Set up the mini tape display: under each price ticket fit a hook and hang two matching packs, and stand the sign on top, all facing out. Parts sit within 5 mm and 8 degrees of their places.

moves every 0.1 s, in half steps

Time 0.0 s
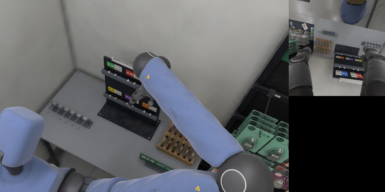C555 R528744401500600500406500533152t500408677i515590678m485590678e565646295

R496498497
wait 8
R497496499t500501500i500499500m500499500
R497494499t500509500i500491500m500491500
R497492499t500512500i500488500m500488500
Rt500511499i500489499m500489499
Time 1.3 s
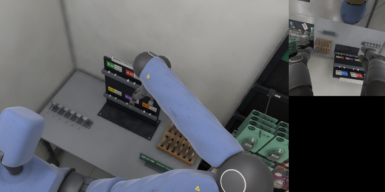C555 R528743401500600500406500533142t500417677i515581679m485581679e565646295

Rt500508499i500490499m500490499
Rt500506500i500489500m500489500
Rt500506500i500488500m500488500
Rt500506500i500488500m500488500
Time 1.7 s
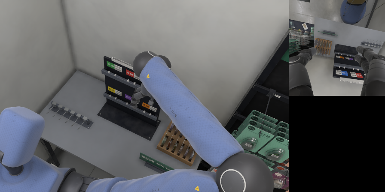C555 R528743401500600500406500533119t500426677i515568678m485568678e565646295

Rt500507500i500488500m500488500
R494496497t500508500i500488500m500488500
R492494498t500509500i500488500m500488500
Rt500509500i500488497m500488497
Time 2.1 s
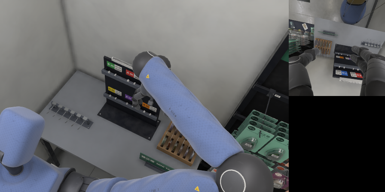C555 R528743401500600500406500533095t500436677i515553678m485553678e564646294

Rt500509500i500488492m500488492
Rt500510500i500487486m500487486
Rt500510500i500488486m500488486
Rt500510496i500489490m500489490
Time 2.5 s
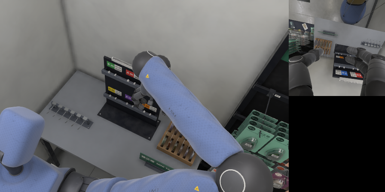C555 R528743401500600500406500533066t500447677i515535665m485535665e564646295

Rt500512489i500490495m500490495
Rt500512485i500491499m500491499
Rt500512486i500495500m500495500
Rt500510492i500495500m500495500
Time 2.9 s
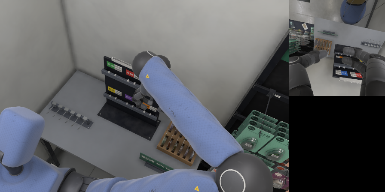C555 R528743401500600500406500533039t500464662i515525660m485525660e564646295

Rt500507497i500495500m500495500 B494505494
Rt500506500 B482515484
Rt500505500 B471524474
Rt500507500 B465530467
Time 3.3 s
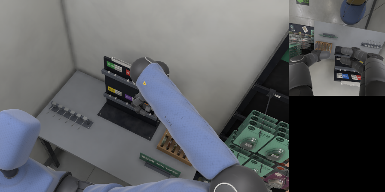C555 R525743392500600499407500537026t500472659i515520660m485520660e555645282

B465531466
Rt500500499 B469527471
Rt500501499i500498499m500498499 B478519479
Ri500499500m500499500 B490508491
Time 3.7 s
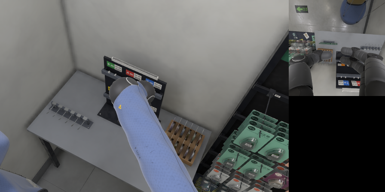C555 R514742372501600500411500545022t500476658i515520660m485520660e537646263

Rt500503499i500498499m500498499
R505502504t500502500i500501500m500501500
Rt500501501
hold
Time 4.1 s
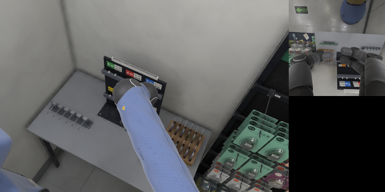C555 R516743373500600500411500545019t500478658i515519660m485519660e537646262

hold
hold
hold
hold
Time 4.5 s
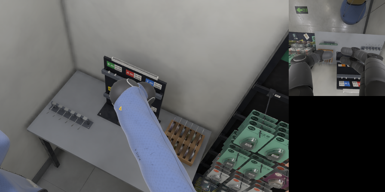C555 R515743372500600500411500545019t500478659i515520660m485520660e537646262

hold
hold
hold
R499498498
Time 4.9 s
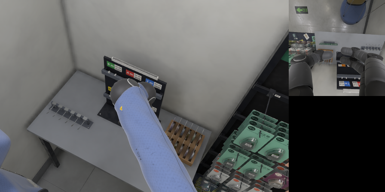C555 R515743372500600500411500545019t500478659i515520660m485520660e537646262

R502498496501502502500
R506498495503504500500
R510498493503504500500
R511498492504504502500e509514476
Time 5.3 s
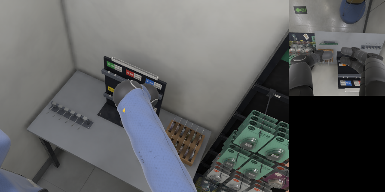C555 R517743371499600501412499547019t500478659i515520660m485520660e538647259

R514498492504506502500e508516471
R516498491504508502500e513520470
R519500488505508504500e515526466
R520502487507508502500e517528462
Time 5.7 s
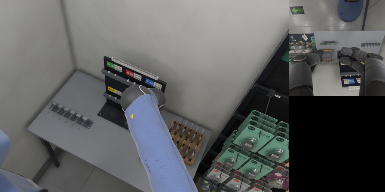C555 R521743369497600505415495552019t500478659i515520660m485520660e540651253

R522502486508508504500e519532461
R524504485506510505500e519534458
R526506485506512505500e519538458
R526508485508510504500e521542457
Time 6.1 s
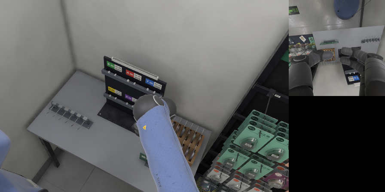C555 R527745366493599511419488558019t500478659i515520660m485520660e543658245

R528508484509510506500e521546454
R528512484508512507500e523550453
R526516485509512508500e524554455
R528518487509512508500e524558455
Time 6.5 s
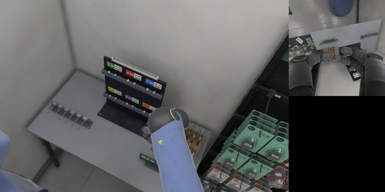C555 R534748363489598518425479563019t500478659i515520660m485520660e548668235

R528520487509512508500e525562456
R524524489509512508500e526566458
R523526490510512510500e526570461
R520528493510510510500e527574465
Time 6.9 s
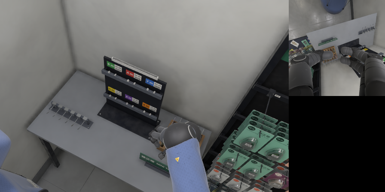C555 R541754361483595527434469568019t500478659i515520660m485520660e553681226

R518532497508510511500e529578468
R516534501508510511500e530582473
R512536503510510513500e528586474
R509538506510510513500e526586478
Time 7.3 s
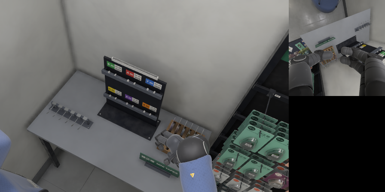C555 R545761361476591535443458570019t500478659i515520660m485520660e559698220

R506540511507508512500e530588487
R500542517507506512500e530586497
R495544524508506514500
R490542527508506514500
